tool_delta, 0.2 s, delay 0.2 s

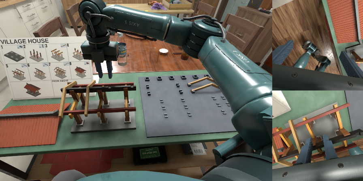R -116 290 401, -1 100 0, 100 1 -8, 26. L -447 221 124, -1 100 0, 48 0 88, 110. Base. Head -26 43. Camera 499, 0 68 73, 100 0 0

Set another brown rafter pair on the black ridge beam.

R530598516499500532500 L500500500
